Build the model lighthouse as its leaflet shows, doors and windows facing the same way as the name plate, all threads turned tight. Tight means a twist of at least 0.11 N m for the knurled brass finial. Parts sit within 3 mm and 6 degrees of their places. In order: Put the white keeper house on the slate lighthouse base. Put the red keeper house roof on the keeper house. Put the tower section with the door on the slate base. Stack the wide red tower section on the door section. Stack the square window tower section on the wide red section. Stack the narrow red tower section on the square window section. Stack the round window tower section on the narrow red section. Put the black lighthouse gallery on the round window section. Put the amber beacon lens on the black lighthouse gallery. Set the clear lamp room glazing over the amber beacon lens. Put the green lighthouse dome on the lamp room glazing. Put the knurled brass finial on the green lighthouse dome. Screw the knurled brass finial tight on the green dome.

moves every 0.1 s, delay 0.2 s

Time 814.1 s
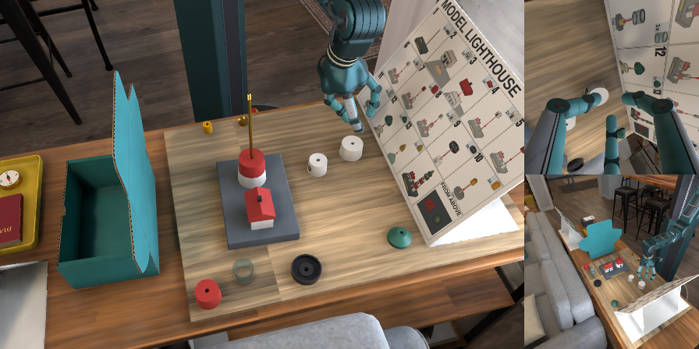C553 R550672415540590485572459445036t500474652i523513653m477513652e522609477

R500506503505509494500
R500512502503505496500
R500516500
R500512500
R500504500
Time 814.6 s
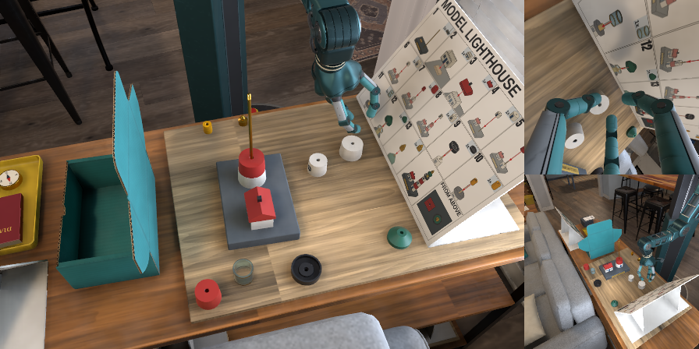C553 R550674416549586484555455429036t500474652i523513653m477513652e519610478

hold
hold
Rt500507500i494497500m488507501
Rm484509503
Rm484509502
Rm484509501
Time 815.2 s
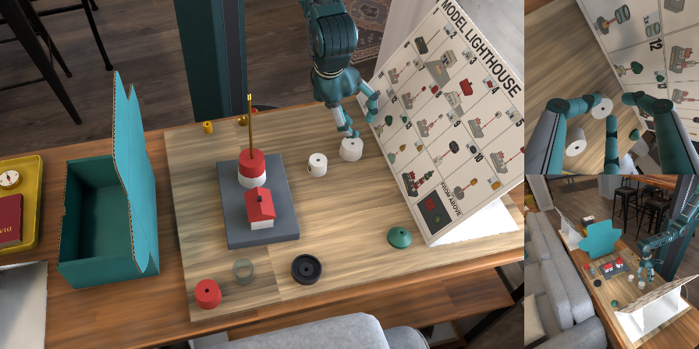C553 R550677416549586484555455429036t500475652i522513653m476514653e519610477

Rm486508499
Rm487508498
Rm489506498
hold
hold
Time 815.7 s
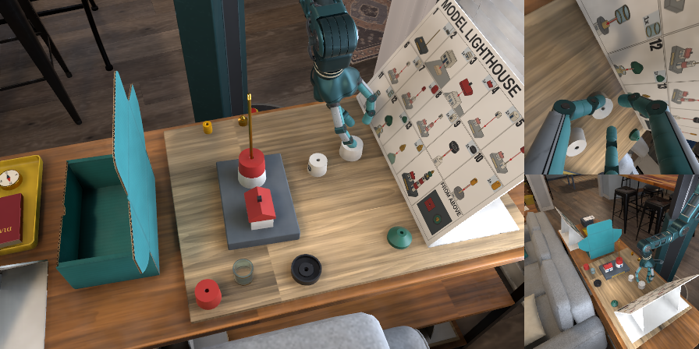C553 R550677416549586484555455429045t500480652i517510653m454527655e519610477

hold
R499508500
R499516500
R499519500
R500519500
